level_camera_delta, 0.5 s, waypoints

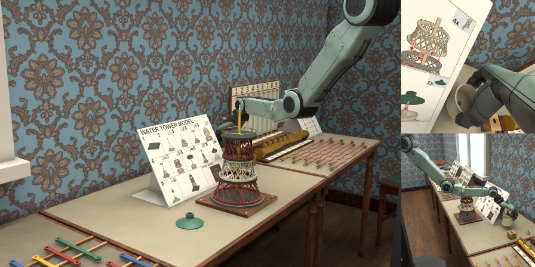R 114 499 1846, 0 100 0, -49 0 87, 73, tips 20 9 149, 31 101 150, 8 102 150, -13 51 67. Base. Camera 1348, 0 22 98, 100 -1 0

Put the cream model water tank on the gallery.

R500499500500500500485t501519499i499490500m500490499r500499500 B431500501
